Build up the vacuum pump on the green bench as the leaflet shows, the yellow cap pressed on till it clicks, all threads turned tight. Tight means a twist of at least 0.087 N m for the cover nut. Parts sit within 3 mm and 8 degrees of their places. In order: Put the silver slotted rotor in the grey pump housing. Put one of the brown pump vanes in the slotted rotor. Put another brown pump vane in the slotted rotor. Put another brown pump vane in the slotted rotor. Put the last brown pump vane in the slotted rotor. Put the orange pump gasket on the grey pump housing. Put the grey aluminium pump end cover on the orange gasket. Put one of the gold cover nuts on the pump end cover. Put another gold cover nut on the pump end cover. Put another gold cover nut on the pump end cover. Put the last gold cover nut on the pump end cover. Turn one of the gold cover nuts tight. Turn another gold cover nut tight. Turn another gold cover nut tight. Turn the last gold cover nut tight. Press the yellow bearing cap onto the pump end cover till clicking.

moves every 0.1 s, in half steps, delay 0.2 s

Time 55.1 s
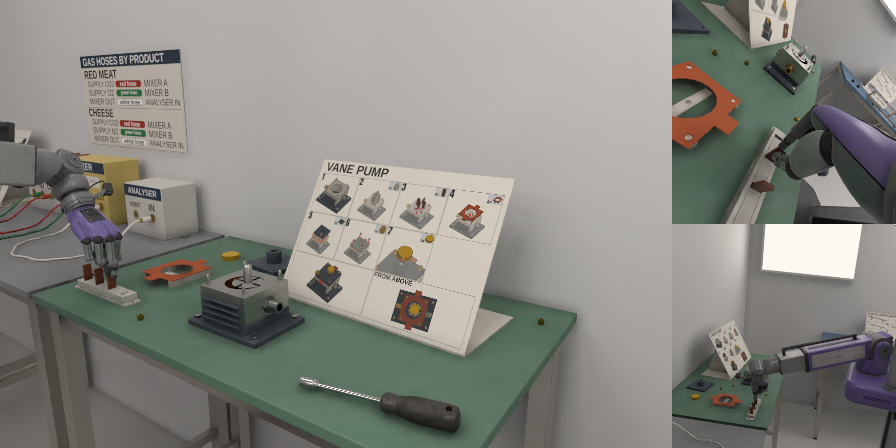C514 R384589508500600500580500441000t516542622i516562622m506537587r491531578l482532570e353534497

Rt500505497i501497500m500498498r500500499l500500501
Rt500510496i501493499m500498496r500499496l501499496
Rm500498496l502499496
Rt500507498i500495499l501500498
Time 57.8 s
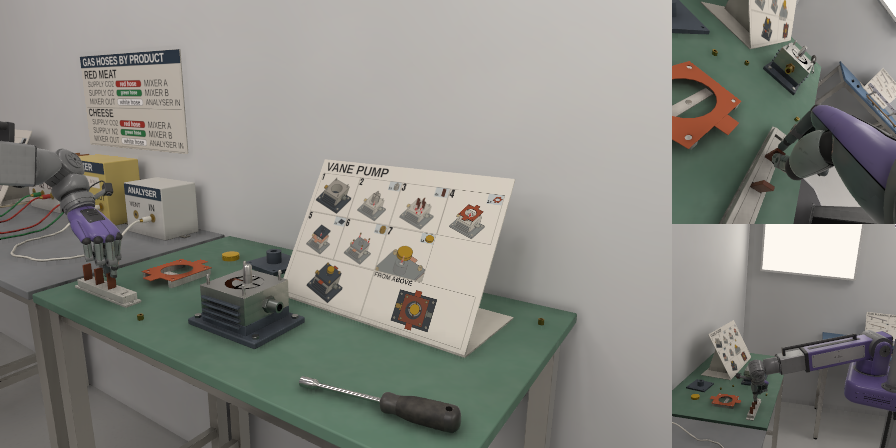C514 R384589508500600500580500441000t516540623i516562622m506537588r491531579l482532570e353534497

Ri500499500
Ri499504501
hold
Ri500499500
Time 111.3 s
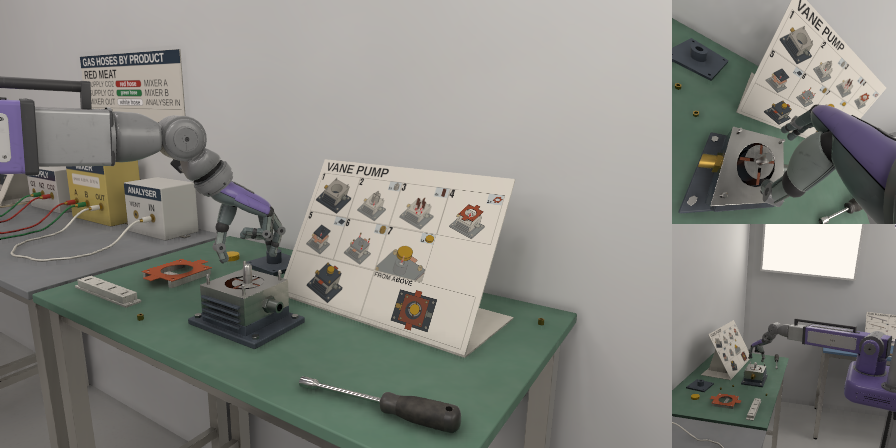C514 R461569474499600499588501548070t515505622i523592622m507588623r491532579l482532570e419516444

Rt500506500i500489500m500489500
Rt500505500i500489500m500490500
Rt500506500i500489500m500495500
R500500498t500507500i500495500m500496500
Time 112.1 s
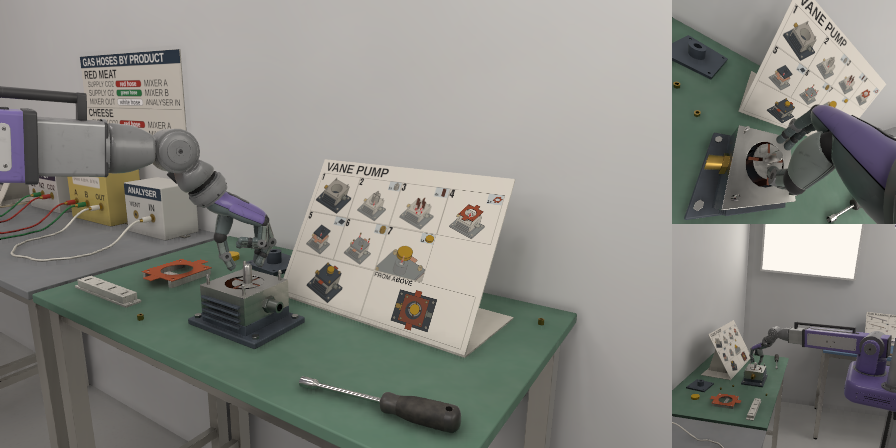C514 R460574475500600500588500547032t515522622i523570623m506569623r491532579l482532570e416521445

R500518498t500503499i500499500m500499500
Rt499500500i500502500m500502500
Rt500501500
Rm500501500
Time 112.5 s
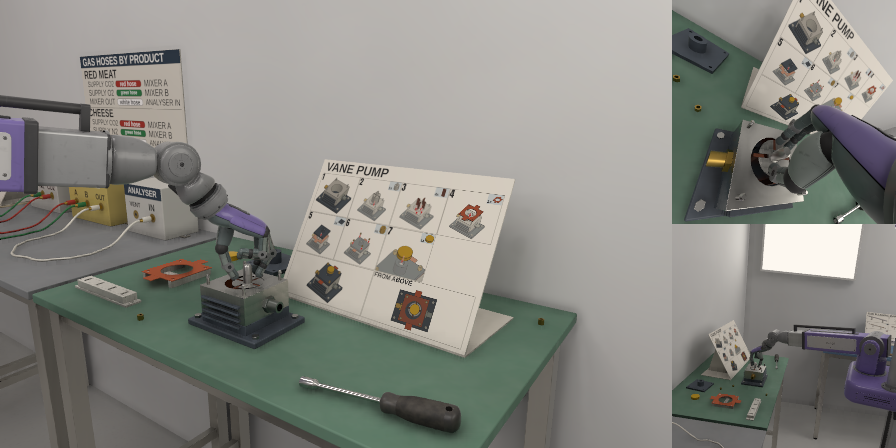C514 R460578475500600500588500547027t515526622i523568623m506568623r491532578l482532570e416525445

hold
Rt500502500i500499500m500497500
Rt500505500i500498500m500496500
Rm500496500
Rt500504500i500498500m500496500
Rt500504500i500498500m500496500
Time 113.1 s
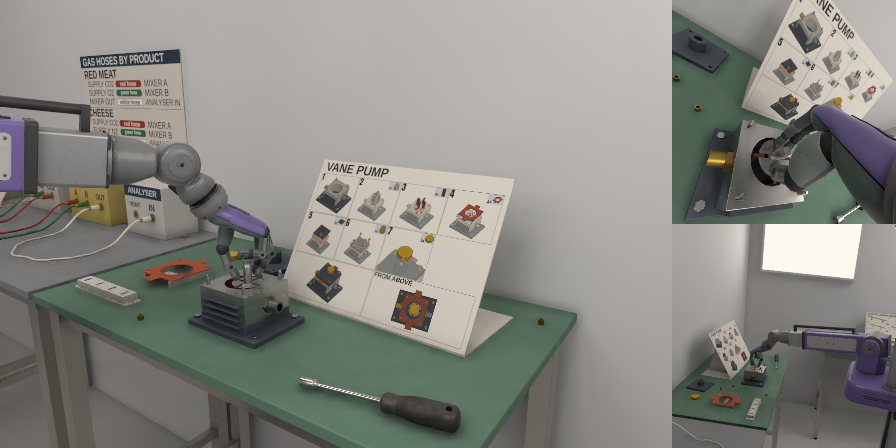C514 R460578475500600500588500547022t515529622i523567623m506566623r491532578l482532571e416525445

Rt500504500i500498500m500496500
Rt500504500i500497500m500496500
Rt500504500m500496500
Rt500499500i500497500m500499500
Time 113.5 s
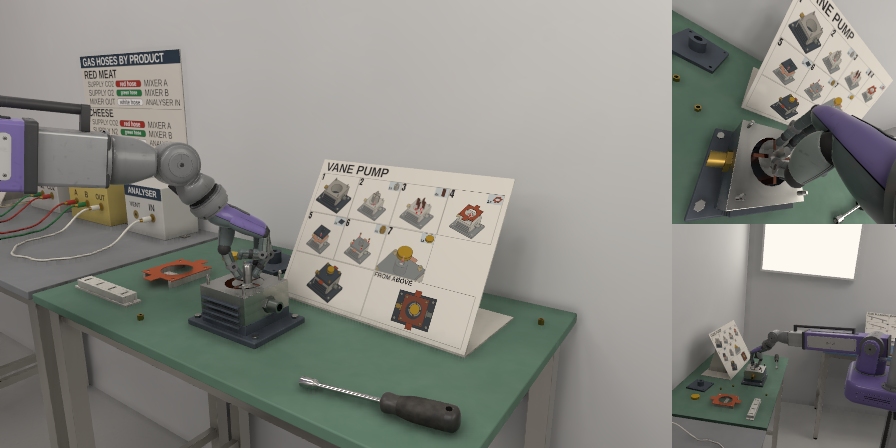C514 R460578475500600500588500547015t515533622i523565623m506561623r491532578l482532571e416525445

Ri500497500m500501500
hold
Ri500497500
Ri500496499
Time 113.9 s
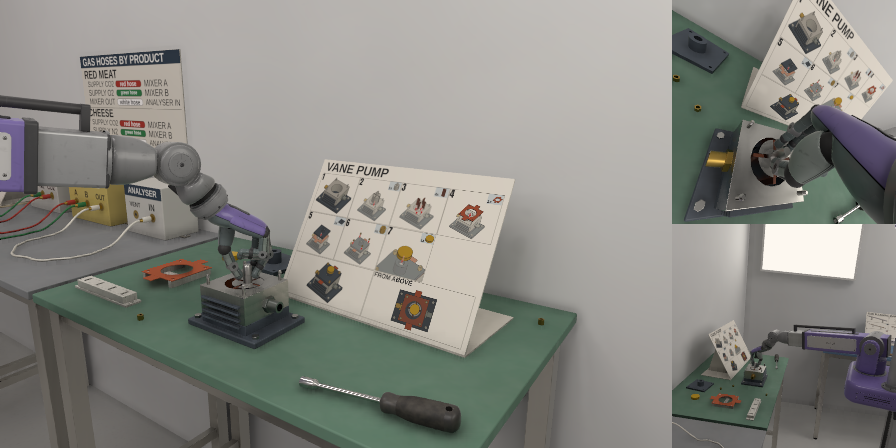C514 R460578475500600500588500547013t515533622i523561623m506561623r491532578l482532571e416525445

Ri500496499
Ri500499500
Rt500505499m500497499r500499499l501500499
Rt500506499i500499500r500499496l501500497
Rl502499496
Rt500506498i499497499m500496499r500499496l501499496
Rt501507497i499497499r500499496l501499496
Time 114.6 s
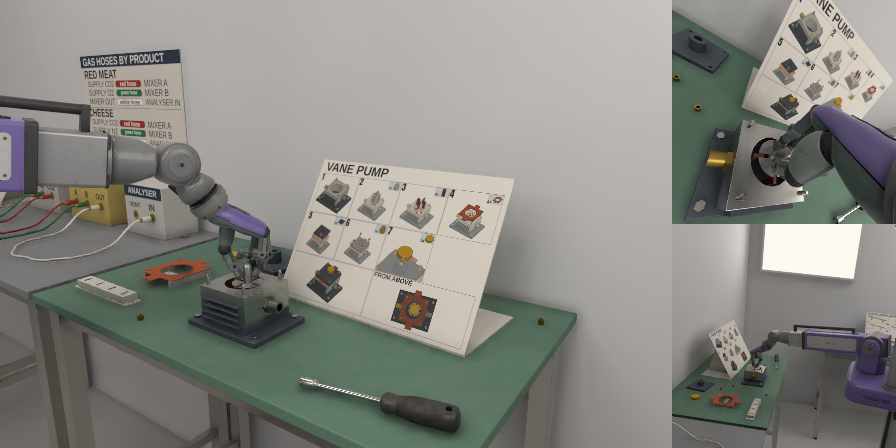C514 R460578475500600500588500547010t515534622i524559622m506560623r491531578l482532569e416525445

Rm500495498r500499496l501499496
Rt501507497i500497499r500499496l502500496
Rr500499496l501500497
Rt501510497i499496499m499495498r500499496l501500497
Rt501516494i498493498m499492496r500499496
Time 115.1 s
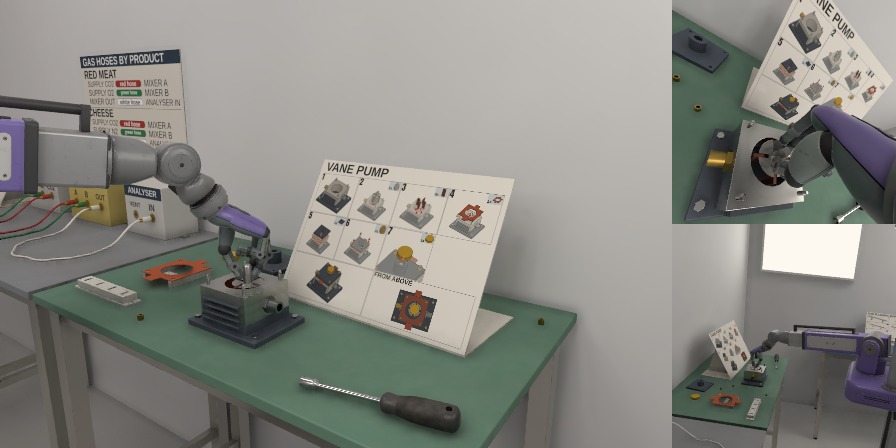C514 R460578475500600500588500547009t515535621i524558622m507559623r492529571l484530562e416525445

Rt502519492i498491497m499490495r500499496l500500498
Rt502520492r500500496
Rr500500496l500501499
R500490498l500501499
R500484498r500500497
R500478498t502520491i498490497m499489495r500500497
R500476498t503522489i498489496m499488494l501500500
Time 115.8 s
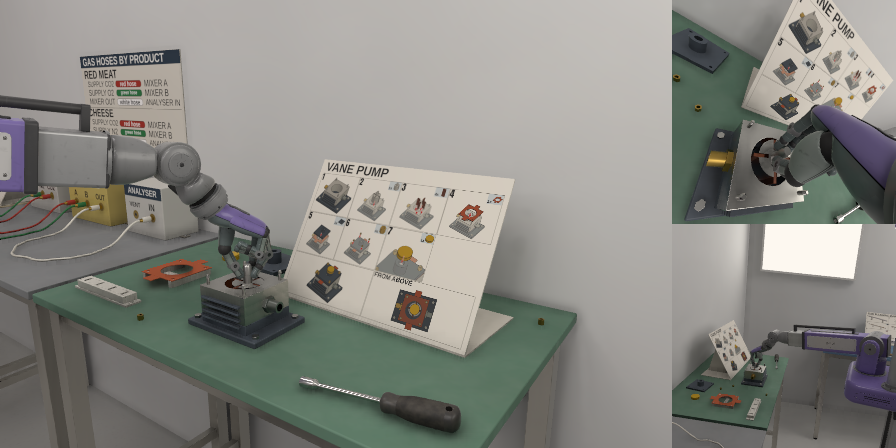C514 R460578475500600500588500547007t515536621i523558622m506559622r492529566l483531557e416525445

R498480498
R498484498t502522490m500487494
Rt502521490i498489497
hold
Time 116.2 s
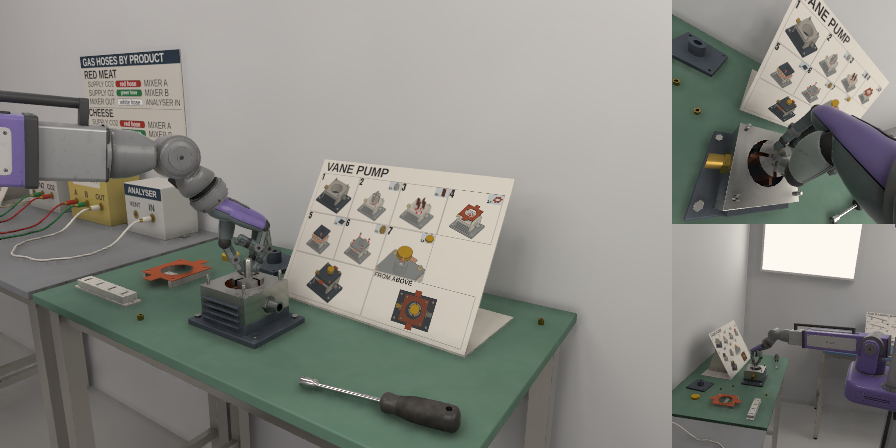C514 R460575475500600500588500547006t516537621i523557621m505559623r492528564l483531556e416522445

hold
R498492498500484500500
R498492498500466500500
R499492496500448500500
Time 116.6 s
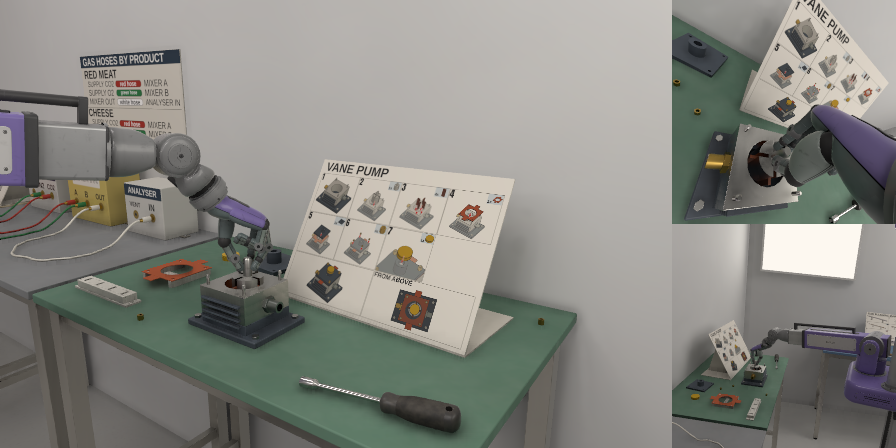C514 R460575475500600500588500547006t515537621i524556622m506559623r492528564l483531556e416522445

R499494496500442500500
R499492496502438500500
R498492498502436500500
R500492498502440500500
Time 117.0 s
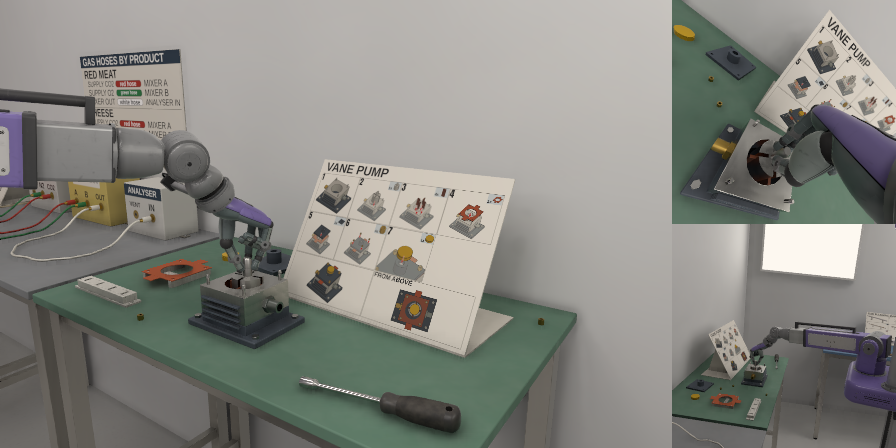C514 R459575475500600499568500573006t515536621i524556622m506559623r492528564l483531556e420522441

R500494498500444500500
R500494498500456500500
R498494498500466502500
hold
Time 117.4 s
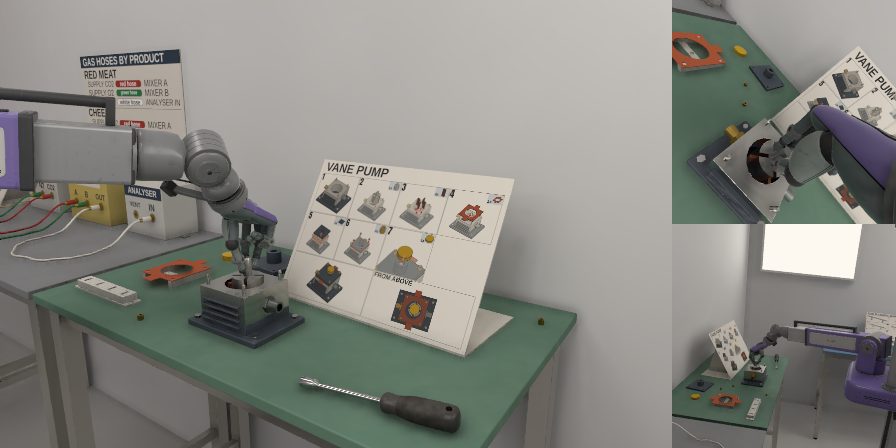C514 R460575475501600500536500593006t515536621i524556622m506559623r492528564l483531556e429522437

hold
R500492498500514500500
R500492498500532500500
R498492498500548500500
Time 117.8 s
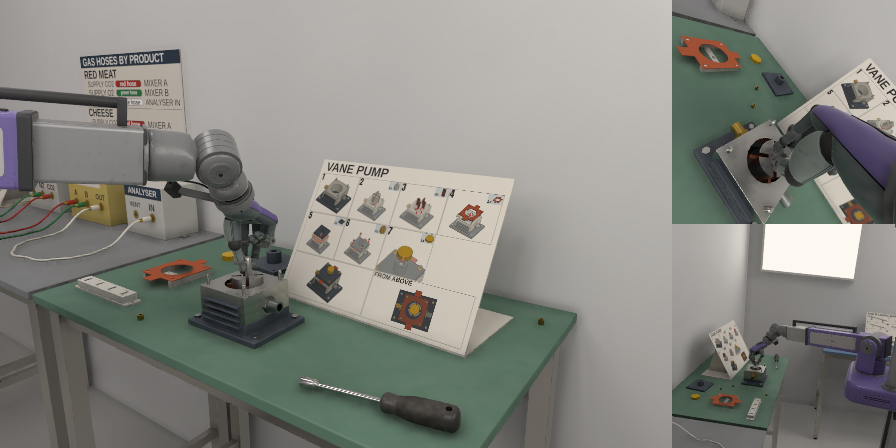C514 R459575475500600500526500597006t515536621i524556622m506559623r492528564l483531556e433522436

R498494500500558500500
R498494500500562498500
R498494500500564498500
R498492500500564498500
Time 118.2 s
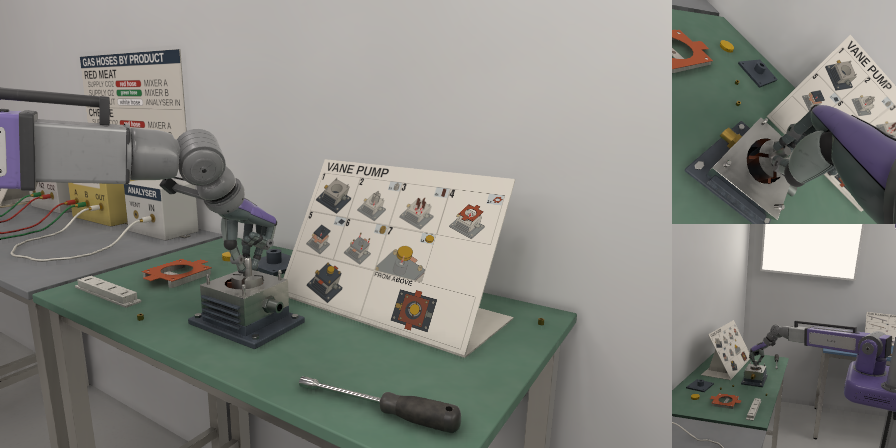C514 R460575475499600500555501584006t515536621i524556621m506559623r492528564l483531556e427522438

R498492500500564498500
R498492500500564498500
R500492498500564498500
R500494500500562498500
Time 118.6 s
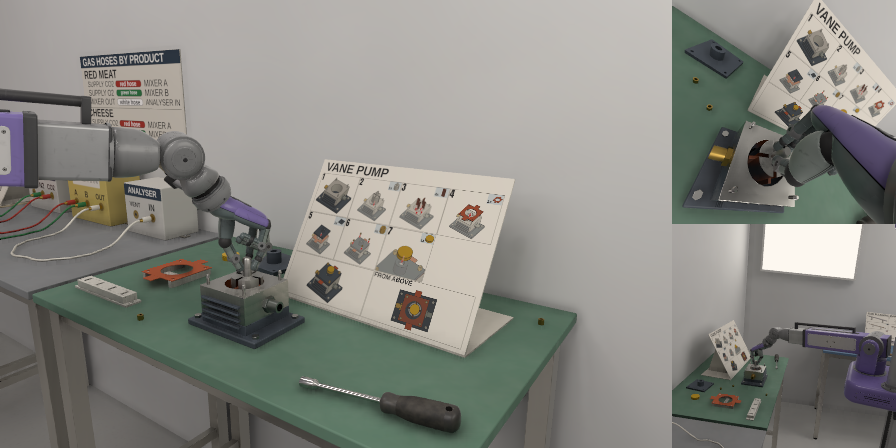C514 R459575475499600500584501554006t515536621i524556621m506559623r492528564l483531556e418522443

R500494500500560498500
R500494500500554498500
R500492498500546498500
R500492498498534500500
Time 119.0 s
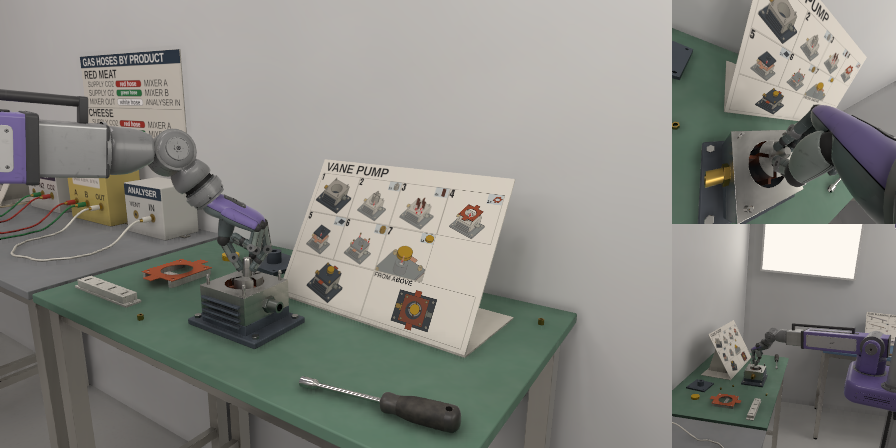C514 R460575475500600500599500517006t515536621i524556621m506559623r492528564l483531556e413522451

R498492498498522500500
R500494498498512500500
R498494498500502500500
R500494498500486500500
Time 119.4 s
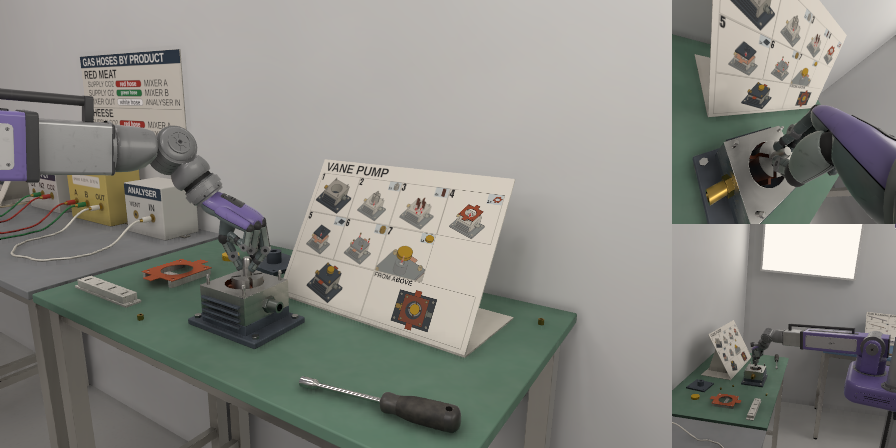C514 R460575475500600500600500497006t515536621i524556621m506559623r492528564l483531556e412522457

R498492498500468500500
R500492498500454500500
R499494496500446500500
R499494496500444500500
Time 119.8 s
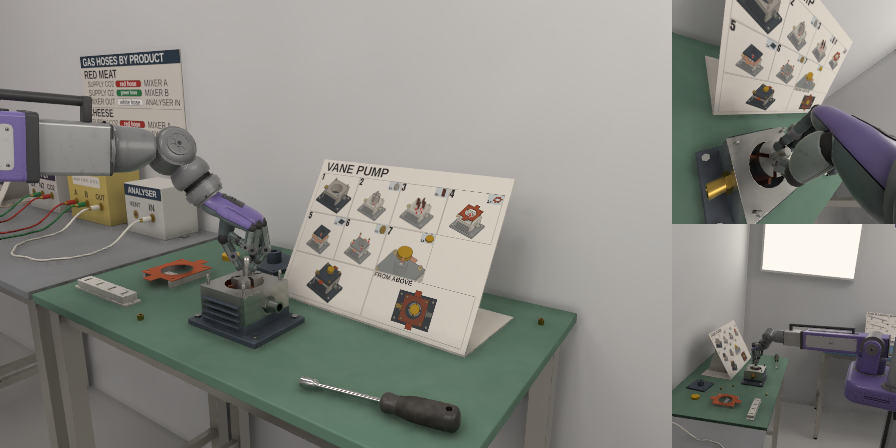C514 R459575475500600500600500508006t515536621i524556621m506559623r492528564l483531556e412522455

R499494496502446500500
R500492498502458500500
R500492498502472500500
R498492498502484500500
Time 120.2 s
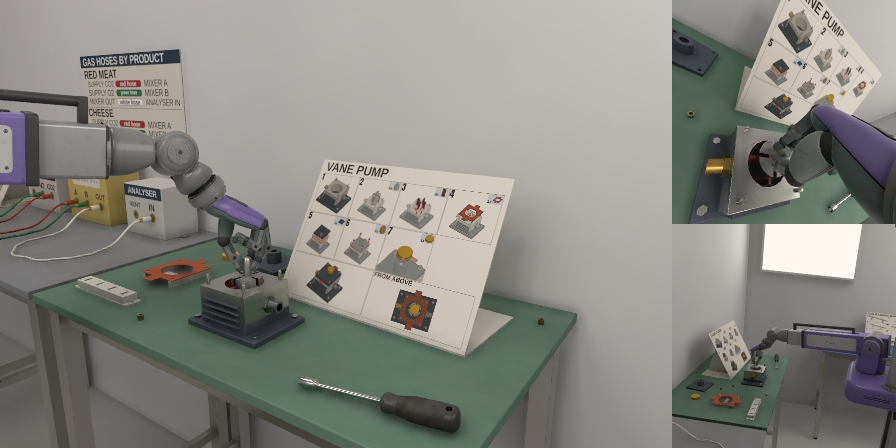C514 R460575475500600499591500542006t515536621i524556621m506559623r492528564l483531556e415522447

hold
hold
hold
hold
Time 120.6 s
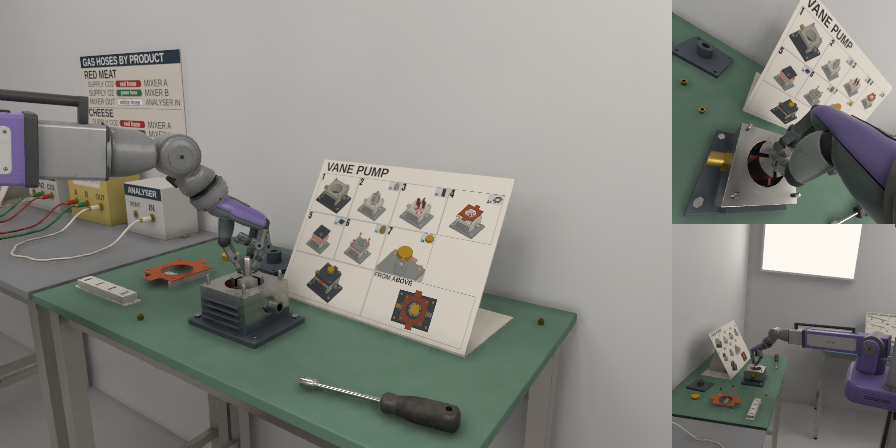C514 R459575475500600500586500551006t515536621i524556621m506559623r492528564l483531556e416522444

hold
Rt501522490i498491497m499487493
R497494496
hold
hold
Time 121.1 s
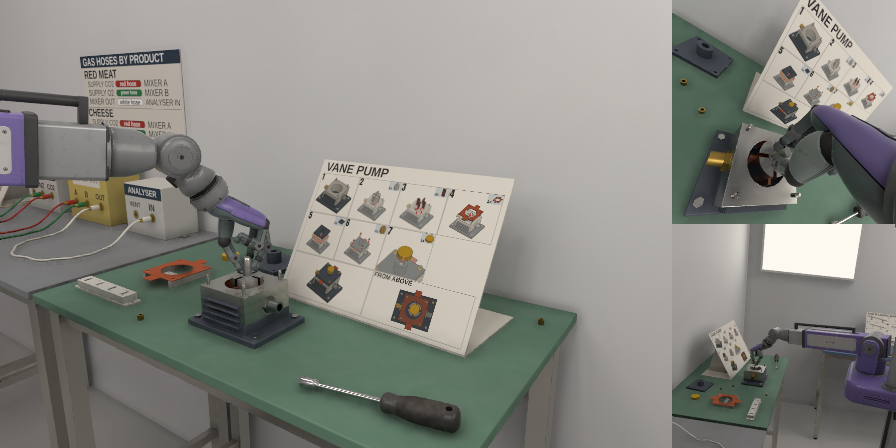C514 R459575475500600500586500551006t515537621i524556621m506559623r492528564l483531556e416522444

hold
R498494500500502500500
R498496502500504500500
R498502500
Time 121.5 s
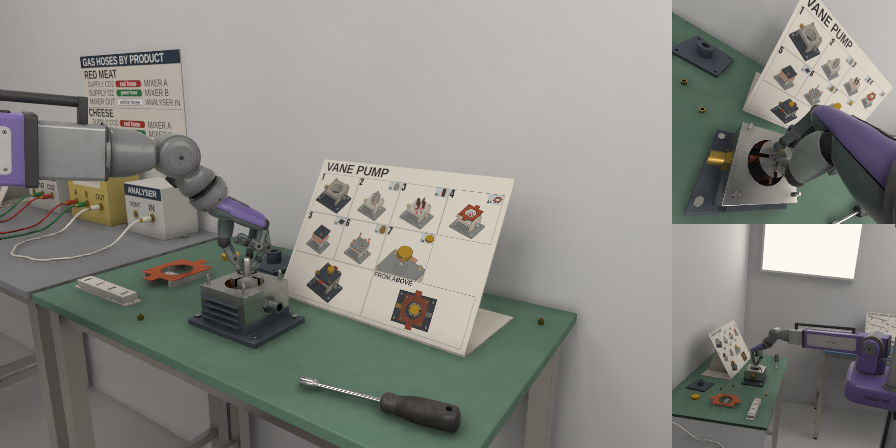C514 R459575475500600500586500551006t515536621i523556621m505559622r492528564l483531556e416522444

R498506498
R498510498
R498510498
R500504498
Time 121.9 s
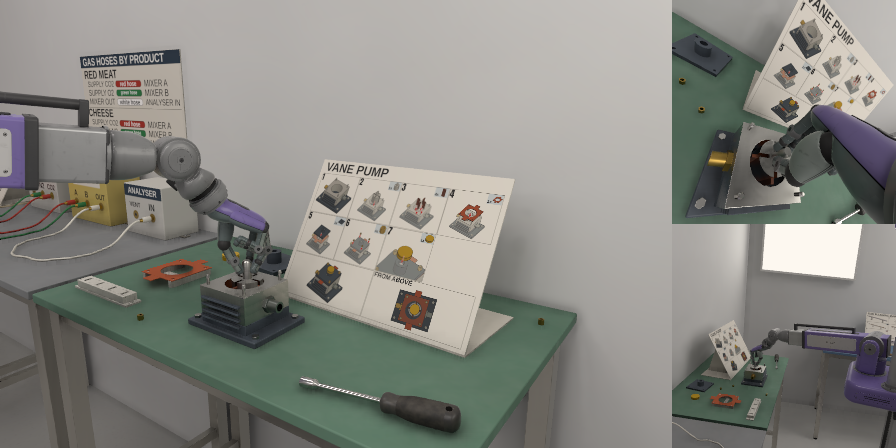C514 R459577475500600500587500549006t515536621i523555621m505559622r492528564l483531556e416523445

R500498498
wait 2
R500500498t501512496i499496499m500493497r500500499
Rt500499500i500501500m500499500r500501500
Rm500501500r499500500
Ri500501500m500501500r499500500
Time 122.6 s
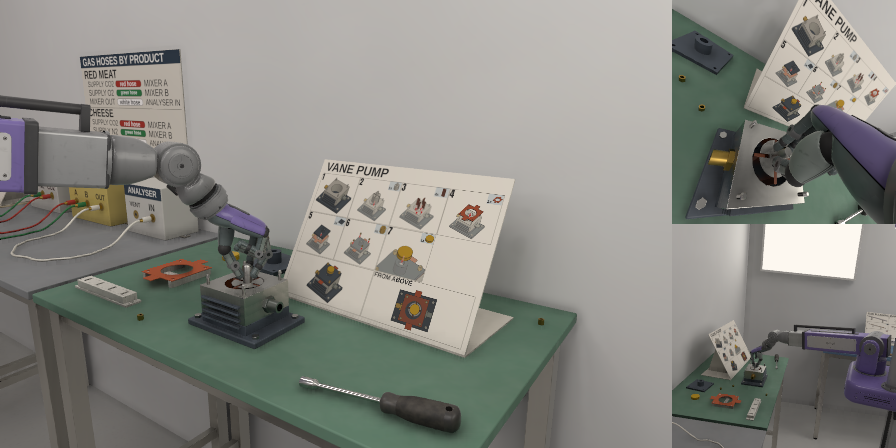C514 R459578475500600500587500549006t514536622i523555621m505559622r492528564l483531556e416525445

Rt500500499i500501500m500501499r500500499
Rt500499499i500501500m500501499r500500499
Rt500495500i500505501m500505500r501500500l500500501
Rt500491500i500512501m501510500r500500505l500500502
Rt501491501i500515501m501511501r499501510l500500508
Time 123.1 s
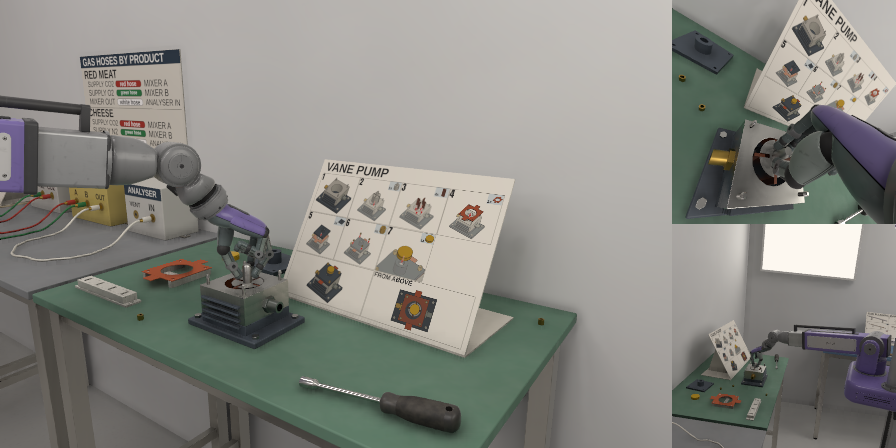C514 R459579475500600500587500549011t514534621i524558622m505562622r492529565l483531557e416525445

Ri500509500m501506500l500499508
Rm501501500r499502508l500501509
Rr500501503l500501504
Rr500501502l500501503
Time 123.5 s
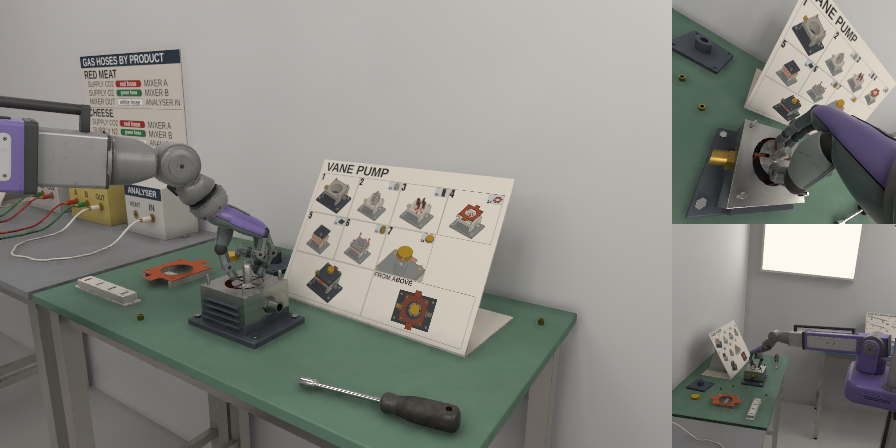C514 R459579475500600500587500549032t515525622i524571623m506572623r492529574l483530564e416525445

Rr500501501l500501503
hold
hold
Rl500501502
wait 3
R500484500l500500501
R500470500
R500460498
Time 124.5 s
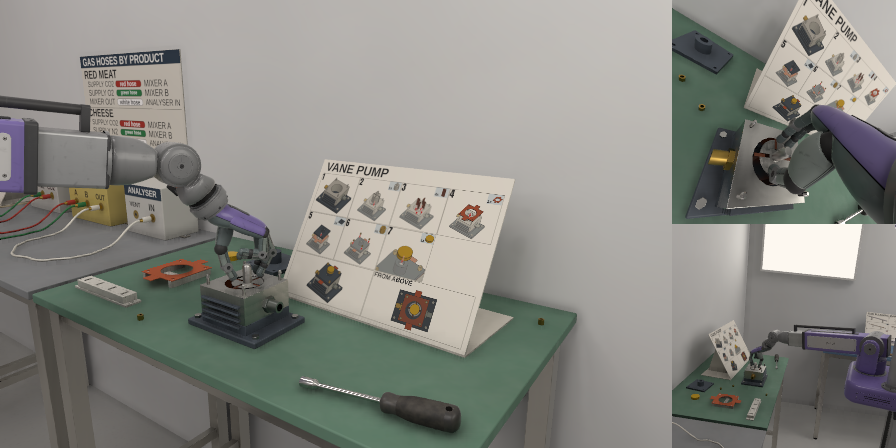C514 R459579475500600500587500549032t515524622i524571623m506571623r491532578l482532570e416525445

R500464498
R500476498
hold
hold
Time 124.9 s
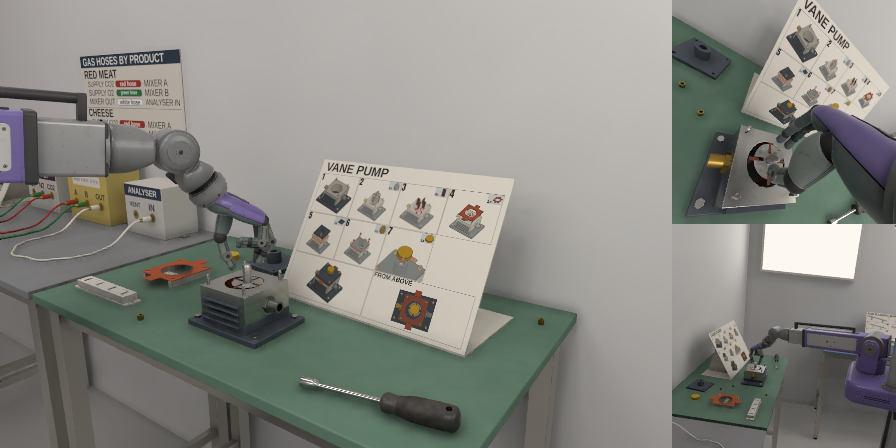C514 R459573475500600500587500549032t515524622i524571623m506571623r491532578l482532570e416520445

hold
Ri500501500
Rt500492502i499510501m499492497
Rt499480502i496521499m498483490
Rt500473501i495527497m499470473
Rt500474498i495523495m501474472
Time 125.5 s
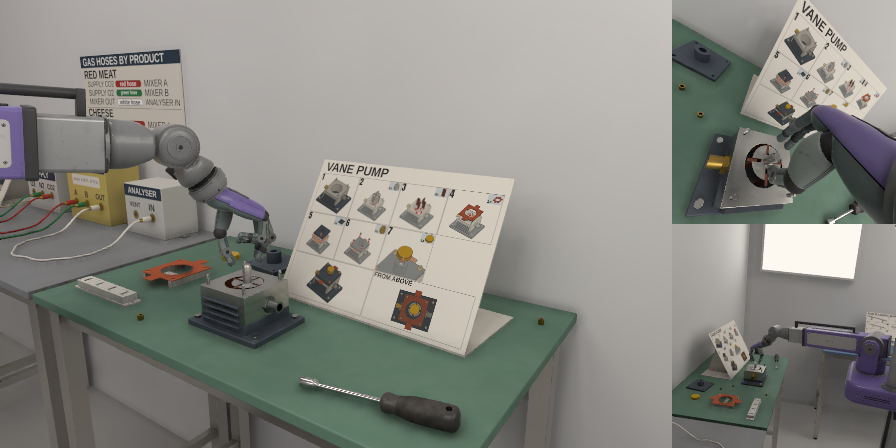C514 R459571475500600500587500549036t515520623i523576623m506567621r491532578l482532570e416519445

Ri495513496m501485480
Rm501494491
Rm500498494
Rm500499495
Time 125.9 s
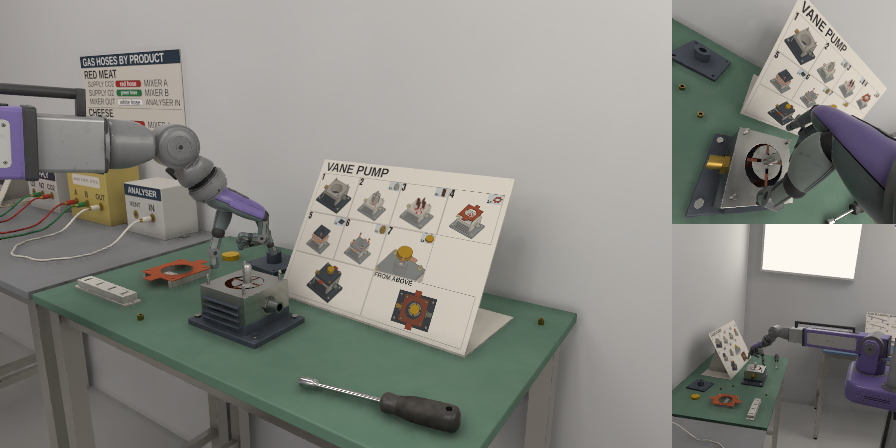C514 R459571475500600500587500549063t515492622i517602619m506538593r491532578l482532570e416519445

R503502508500500498500t500499500
R511506523501500496500
R518510540505500491500
R523512549506500489500
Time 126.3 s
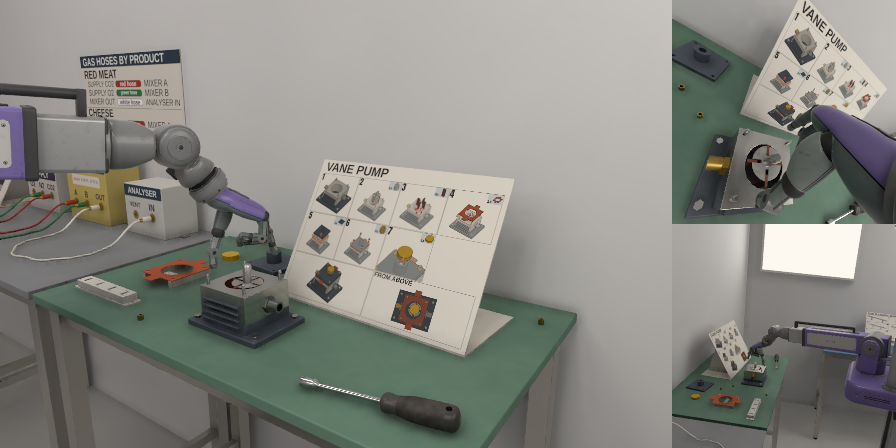C514 R460572476501600500587499549064t515490622i516603618m506537587r491532578l482532570e416519445

R519516546505500491500
R515520534503500493500
R509524519503500495500
R503524508
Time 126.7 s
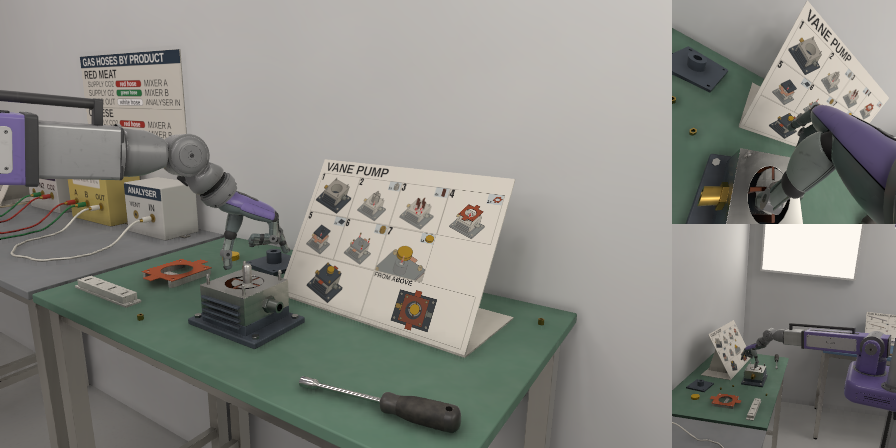C514 R464575485506600503587493549065t515490622i516603618m506537587r491532578l482532570e418523452

R500520500
hold
hold
hold
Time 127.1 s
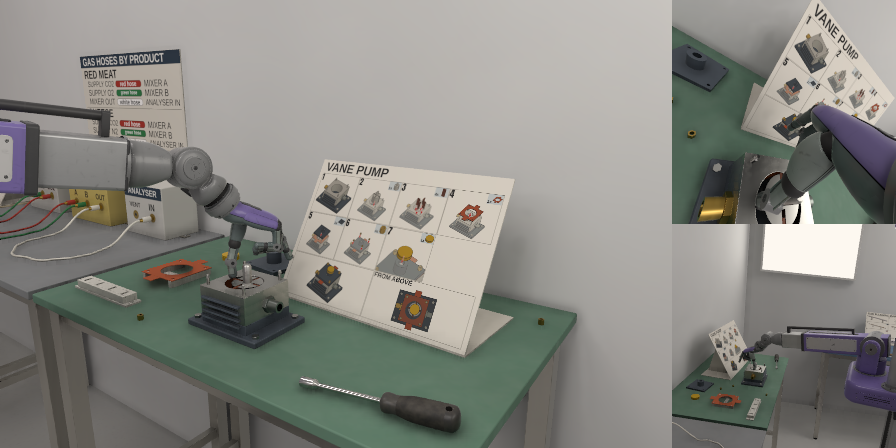C514 R465579487508600504587491549065t515490622i516603618m506537587r491532578l482532570e418527454

R502500500
R504500499
hold
R504500497
R503500495
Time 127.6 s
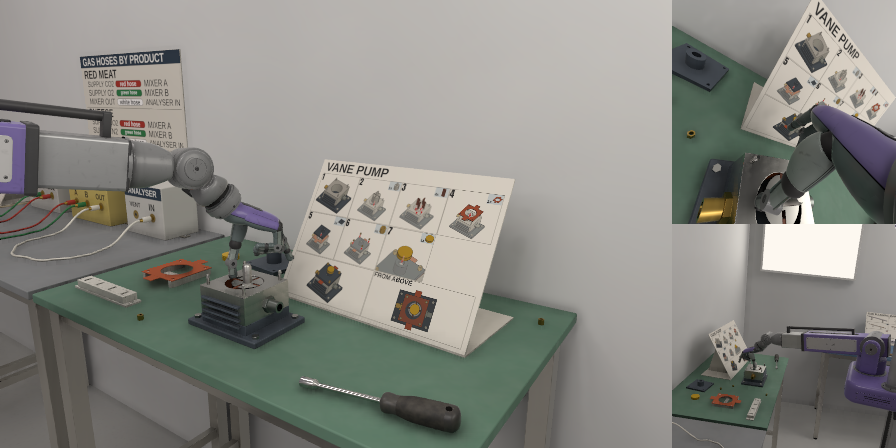C514 R465579487507600504587492549066t515489622i516603618m506537587r491532578l482532570e419528454

R503500495
R503500495t499502500
R504500497
Rt500501500
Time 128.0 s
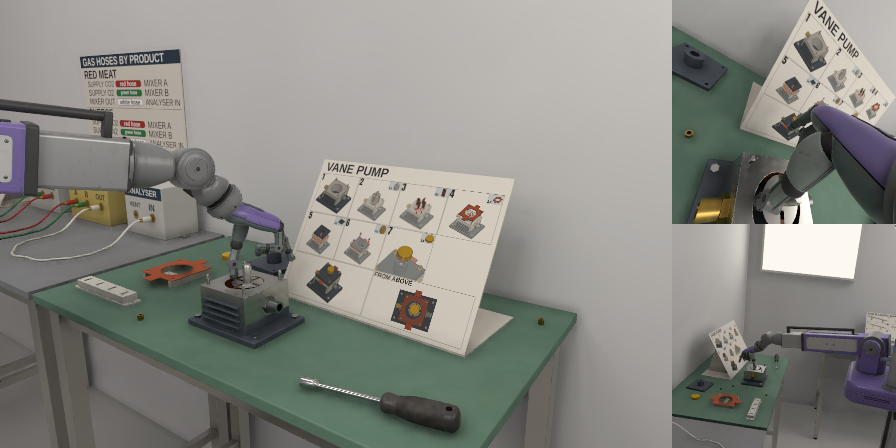C514 R466579487507600504587492549065t515489622i516603618m506537587r491532578l482532570e420528453

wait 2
R500484498
R499470494
R490470473
R487480451
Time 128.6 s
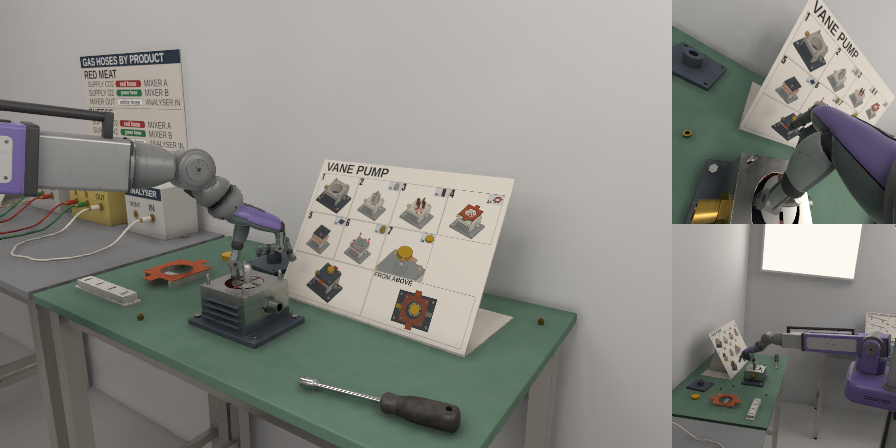C514 R466579486508600504587491549065t516490622i516603618m506537587r491532578l482532570e420527453

R497492440
R516496443
R517498465
R510498484
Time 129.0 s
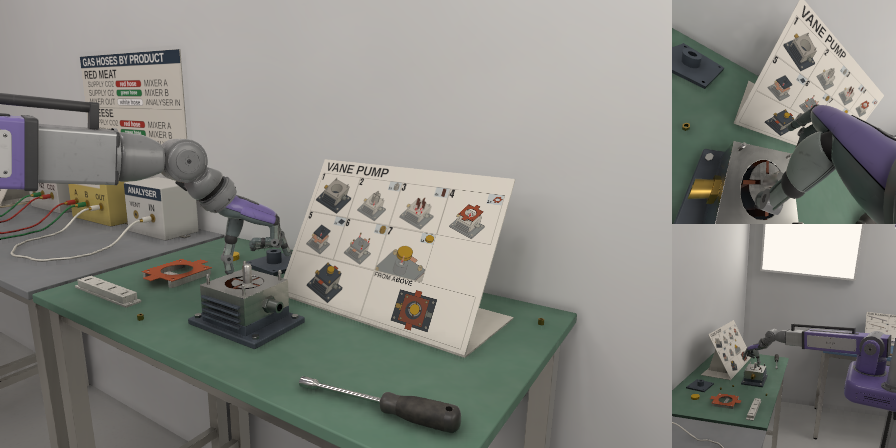C514 R465575481508600504587491549064t515490622i516603618m506537587r491532578l482532570e418524447

hold
hold
hold
R500510498
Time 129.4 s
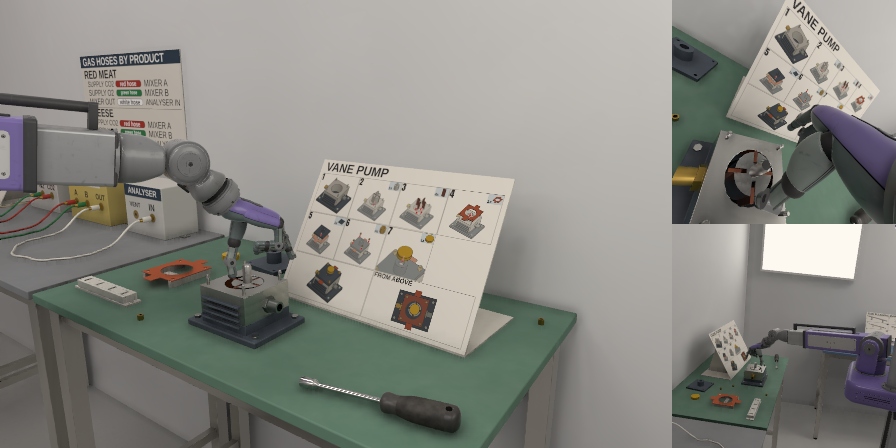C514 R467575475508600504587491549064t515490622i516603618m506537587r491532578l482532570e420524443

R500520498
R500526498
R500524498
R500516498
hold
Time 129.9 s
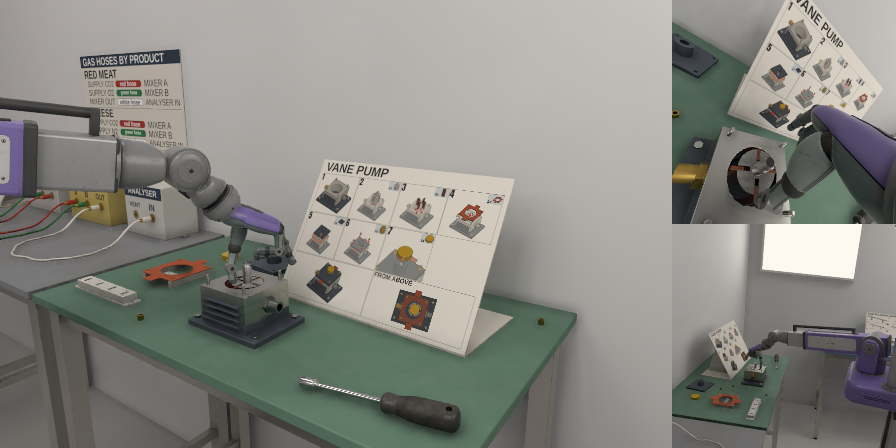C514 R467578475508600504587491549064t515490622i516603618m506537587r491532578l482532570e420526443

Rt500499500
hold
hold
hold
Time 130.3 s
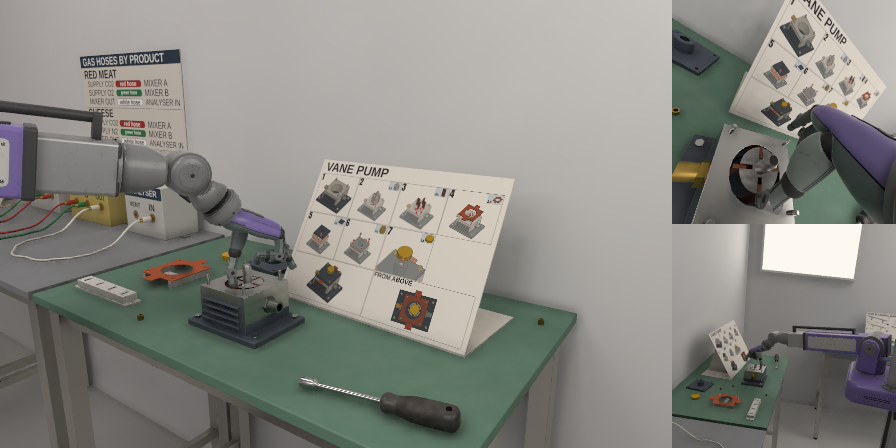C514 R467579475507600504587492549064t515491622i516603618m506537587r491532578l482532570e420527444

R500504500
R502504502
hold
R502504502t500500501
R502504502
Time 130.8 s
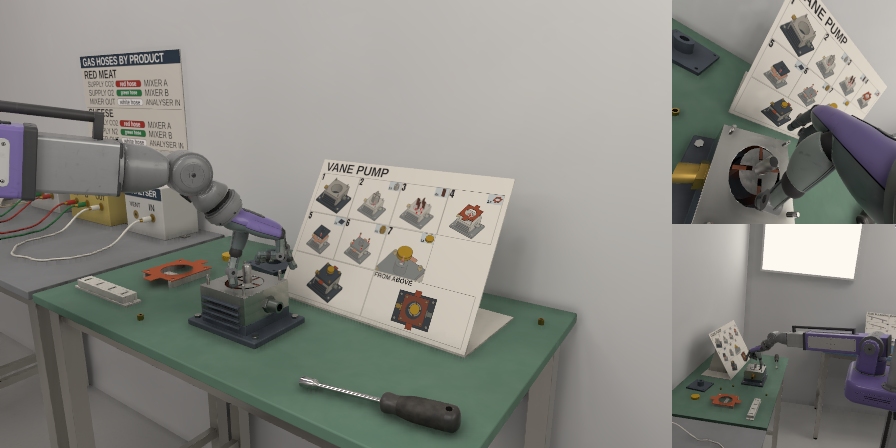C514 R468579475507600504587492549066t515489622i516603618m506537587r491532578l482532570e421527444

hold
R500504500
Rt501503500
hold
Rt501504500
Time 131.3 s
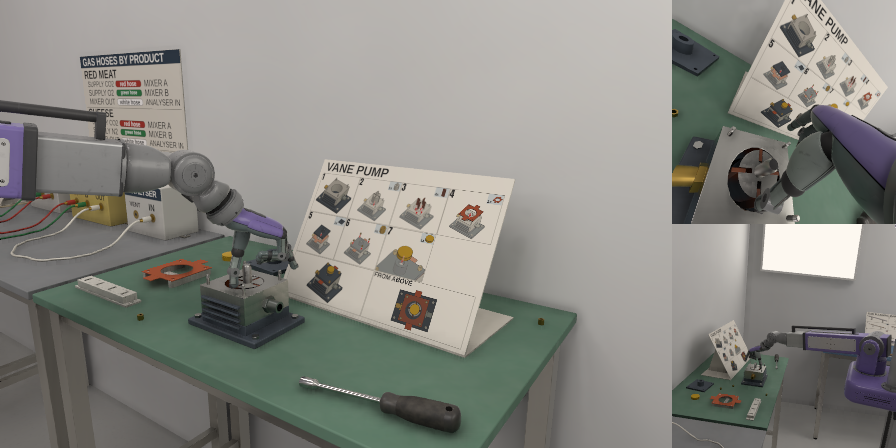C514 R468579476507600504587492549067t514488622i516603618m506537587r491532578l482532570e421527444

R500498498t501505501
R500486500t502504501
R496476503t502504501
R489472510t500499500
R483478521
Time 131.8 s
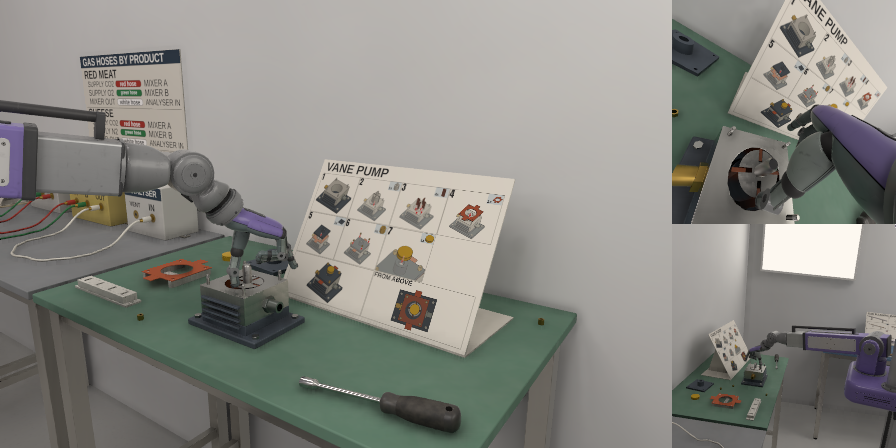C514 R468579476507600504587492549063t515491622i516603618m506537587r491532578l482532570e421527444

R479488537
R485496547
R497498547
R503498536
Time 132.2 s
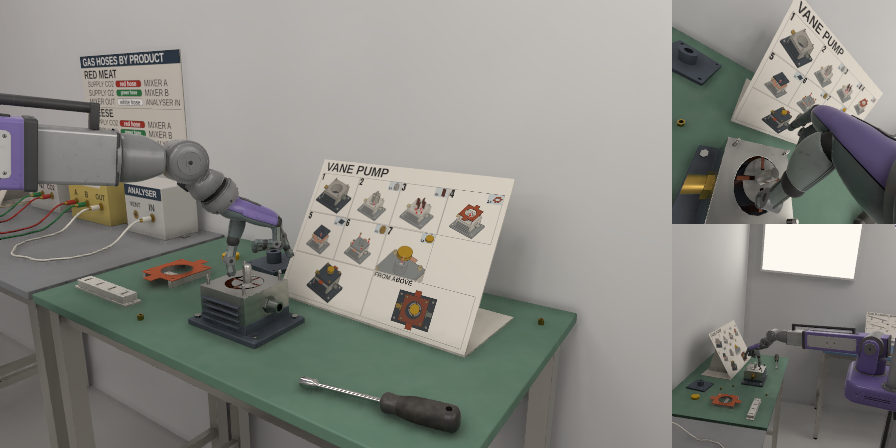C514 R465575480508600504587491549064t515491622i516603618m506537587r491532578l482532570e418524447

R505498518
hold
hold
hold
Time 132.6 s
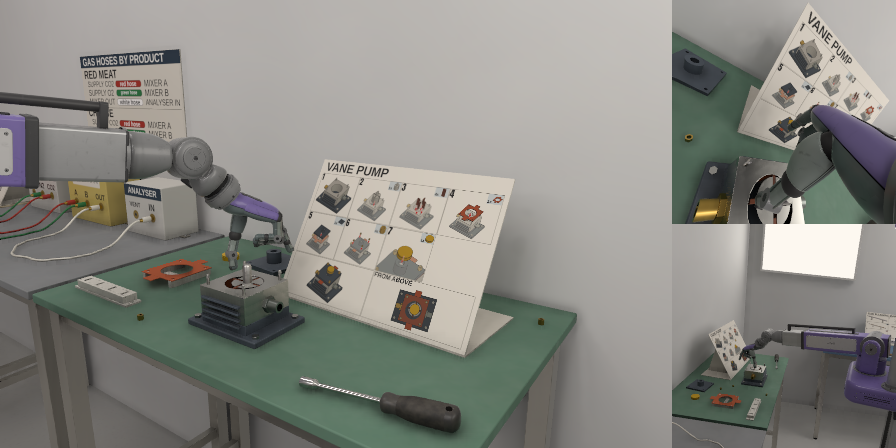C514 R465575487508600504587491549064t515491622i516603618m506537587r491532578l482532570e419524454

R498508500
R498518500
R498524498
R498520498
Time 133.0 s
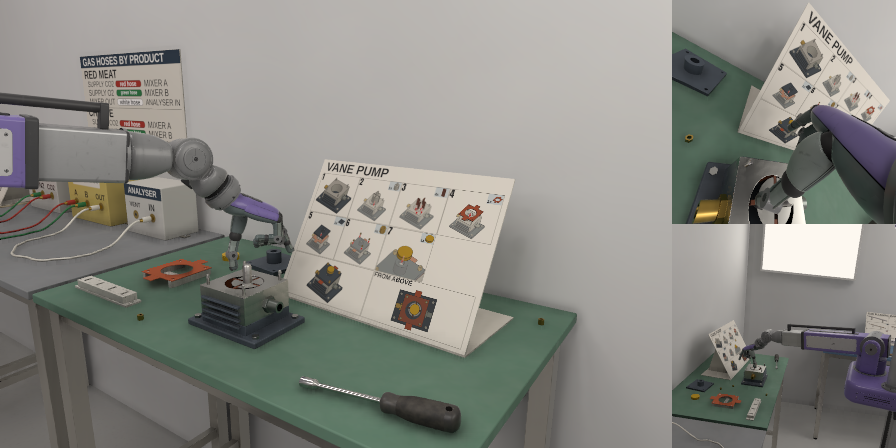C514 R465576487508600504587491549064t515491622i516603618m506537587r491532578l482532570e419524454

R500512498
hold
hold
hold
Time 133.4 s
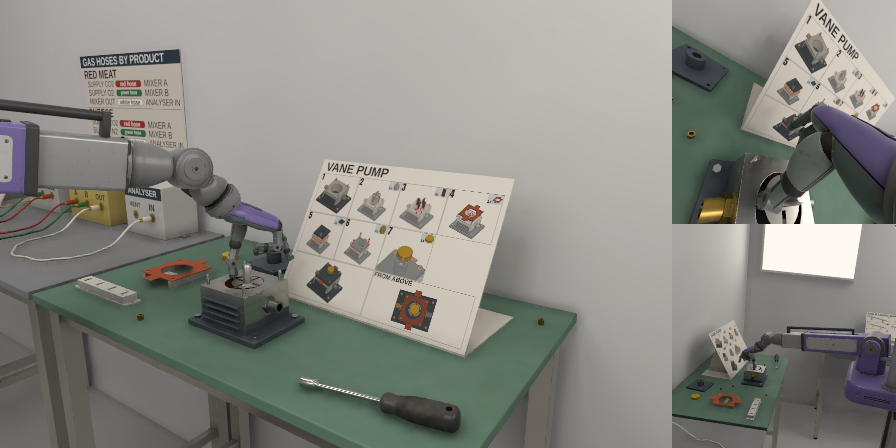C514 R465579487508600504587491549064t515490622i516603618m506537587r491532578l482532570e419527454

R501502496
hold
R503502495
hold
Rt498500500
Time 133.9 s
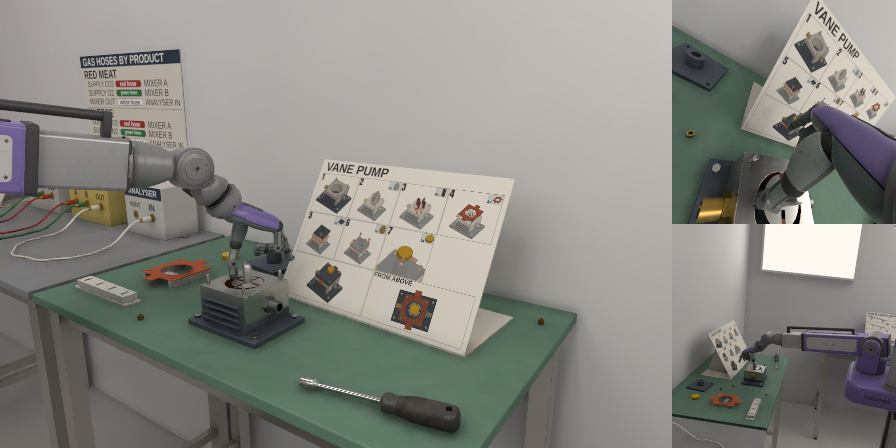C514 R465579487507600504587492549065t516490622i516603618m506537587r491532578l482532570e419527454

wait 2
R501502496t497501500
Rt496501500
R503502495
R503502495
Rt499501500
